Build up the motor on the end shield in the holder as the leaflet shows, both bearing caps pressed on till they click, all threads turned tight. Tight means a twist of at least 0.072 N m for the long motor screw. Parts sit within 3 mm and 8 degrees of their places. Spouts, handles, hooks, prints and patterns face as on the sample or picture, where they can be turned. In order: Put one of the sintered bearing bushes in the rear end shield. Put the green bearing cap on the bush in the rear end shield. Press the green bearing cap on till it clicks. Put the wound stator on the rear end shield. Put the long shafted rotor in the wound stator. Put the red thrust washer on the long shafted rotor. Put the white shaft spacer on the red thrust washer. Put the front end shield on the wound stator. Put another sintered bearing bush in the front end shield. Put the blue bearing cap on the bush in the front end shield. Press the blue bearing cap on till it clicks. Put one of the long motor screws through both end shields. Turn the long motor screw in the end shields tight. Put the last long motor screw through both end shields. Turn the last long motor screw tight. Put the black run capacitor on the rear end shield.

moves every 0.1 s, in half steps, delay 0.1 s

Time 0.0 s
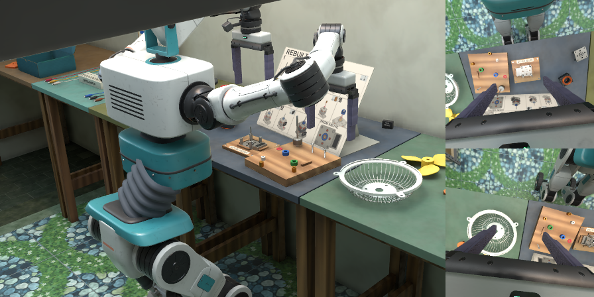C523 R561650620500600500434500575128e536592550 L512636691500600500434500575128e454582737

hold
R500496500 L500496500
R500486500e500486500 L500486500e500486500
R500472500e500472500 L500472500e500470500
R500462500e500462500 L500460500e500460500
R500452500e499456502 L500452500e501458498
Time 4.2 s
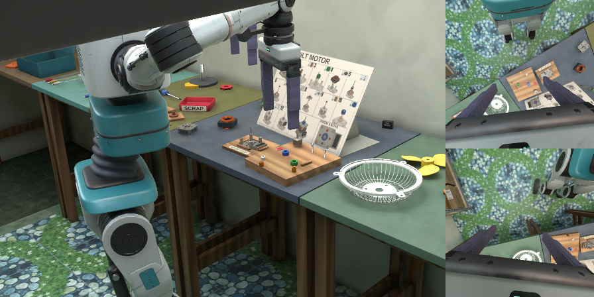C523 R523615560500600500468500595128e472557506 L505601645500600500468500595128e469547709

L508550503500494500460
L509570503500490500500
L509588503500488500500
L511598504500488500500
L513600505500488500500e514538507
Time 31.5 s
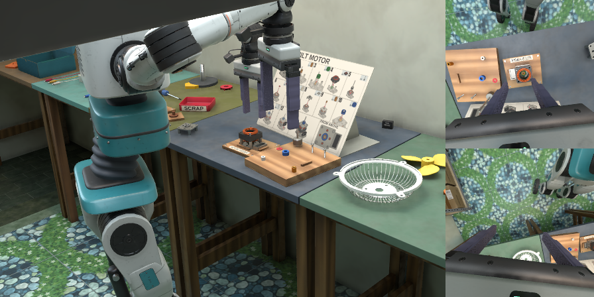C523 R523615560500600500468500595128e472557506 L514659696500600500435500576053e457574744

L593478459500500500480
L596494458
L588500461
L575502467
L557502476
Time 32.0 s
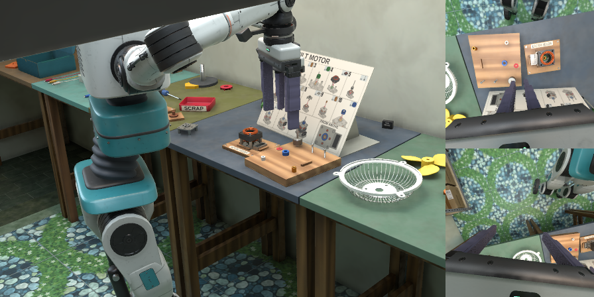C523 R523615560500600500468500595128e472557506 L538655685499600500435500576022e473575724

L537502486
L521502495
L509502499
hold
hold
hold
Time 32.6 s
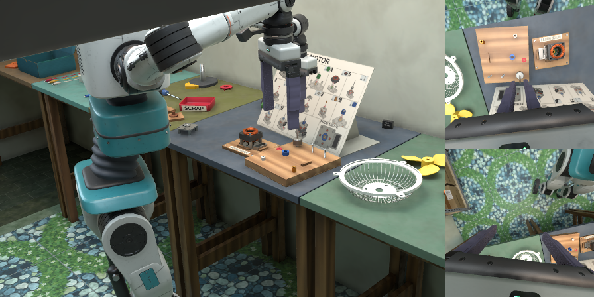C523 R523615560500600500468500595128e472557506 L545655683500600500435500576022e478578714

hold
hold
L502500501
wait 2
L499508502
L501518503
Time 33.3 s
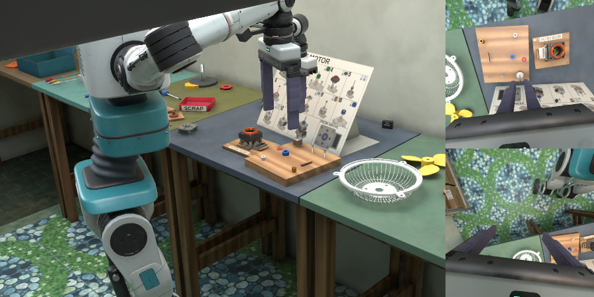C523 R523615560500600500468500595128e472557506 L546655683500600500435500576022e478578714

L501532503
L500544500
L500546500
L500540500
L500528500
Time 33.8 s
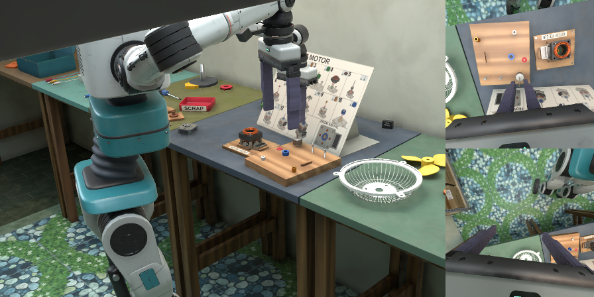C523 R523615560500600500468500595128e472557506 L546664683500600500435500576022e479583714

L500516500
L500508500
hold
hold
L500500500500500500478
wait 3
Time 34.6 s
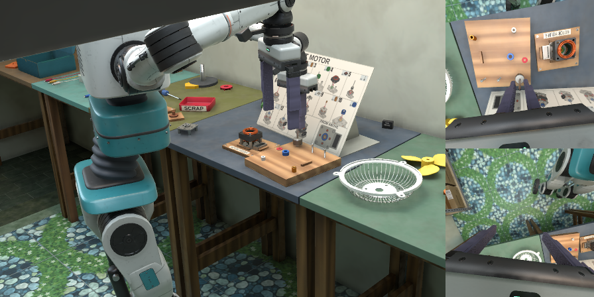C523 R523615560500600500468500595128e472557506 L546669683500600500435500576022e479585714

hold
hold
hold
hold
L500486500
L500468500
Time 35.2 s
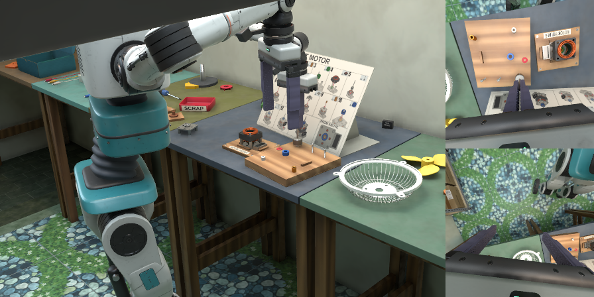C523 R523615560500600500468500595128e472557506 L546669683500600500435500576005e479585714

L498438499
L491416501
L472408513e480438533
L447416524
L424442535
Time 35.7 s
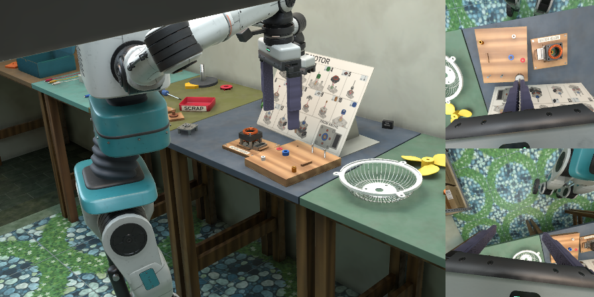C523 R523615560500600500468500595128e472557506 L543651684500600500435500576005e476575718

L409472540
L405504541
L408528539
L420534535
L435528528
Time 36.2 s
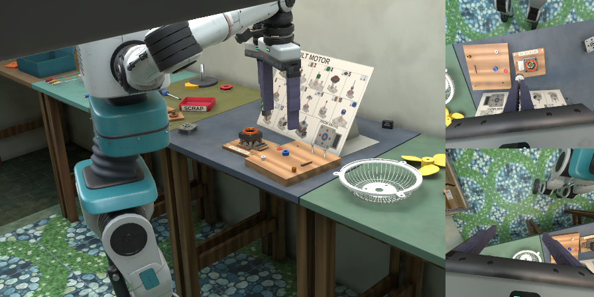C523 R523615560500600501468499595128e472557506 L519646694501600500435500576005e460568740

L457518519
L475512510
L488506504
hold
hold
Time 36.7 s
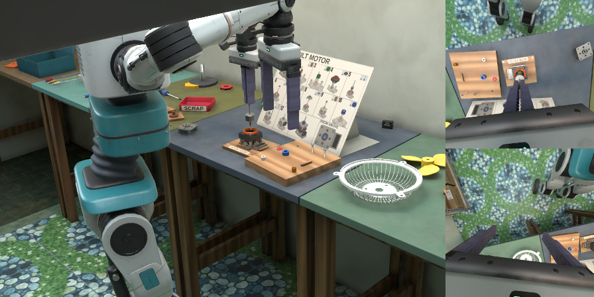C523 R523615560500600500468500595128e472557505 L509651699500600500435500576005e452570747

hold
L500512500
L500526500
L500536500e508510496
L500538500
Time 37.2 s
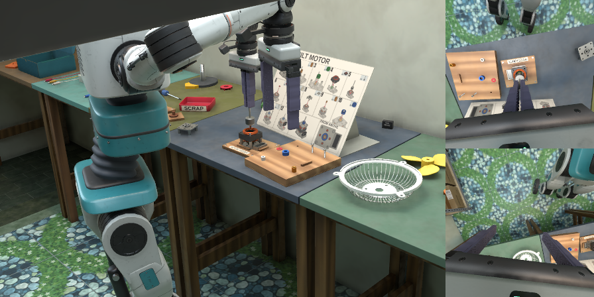C523 R523615560500600500468500595128e472557506 L509656699500600500435500576005e453571747

L500532500
L498526499
L498524499
L500522500
L500520500
